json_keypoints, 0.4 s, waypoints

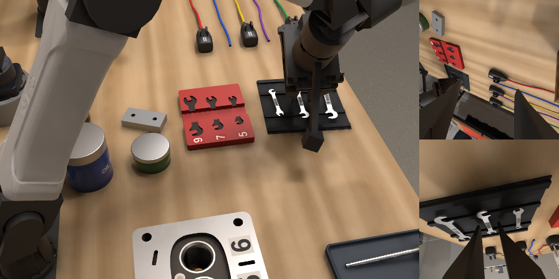R 472 -94 798, 6 58 -81, -99 11 0, 24. L 215 151 932, 36 -42 -84, 20 91 -37, 75. Camera 242 -621 1284, 10 69 -72, 98 -17 -3
{"right": {"points": [463.9, -163.4, 895.5, 493.6, -96.7, 797.7, 449.6, -91.8, 797.7]}, "left": {"points": [171.7, 201.4, 1031.9, 224.2, 194.3, 914.2, 205.0, 108.1, 949.1]}}

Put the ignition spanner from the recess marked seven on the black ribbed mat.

{"right": {"points": [466.7, -167.0, 921.3, 509.5, -100.9, 824.9, 444.0, -93.2, 823.6]}, "left": {"points": [171.7, 201.3, 1031.8, 224.2, 194.3, 914.1, 205.0, 108.0, 949.1]}}
